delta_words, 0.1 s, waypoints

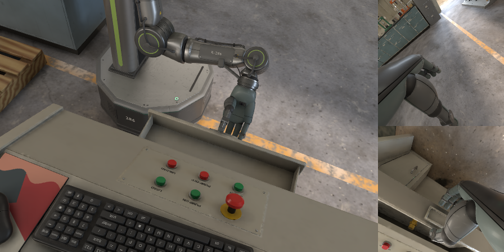R 141 812 569, -40 2 -91, 1 100 2, 62, tips 18 18 148, 25 98 149, 4 98 149, -15 98 144, -33 92 130. L 596 664 1461, 0 100 0, -93 0 36, 114, tips 18 13 147, 25 -124 148, 5 -125 149, -15 -125 145, -33 -123 122. Camera 835, 5 81 59, 100 -6 0

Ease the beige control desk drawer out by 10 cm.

R right 20 away 53 tipright 1 open 34t500482500i500518500m500518500r501518500l500522497 L near 1 tipaway 0
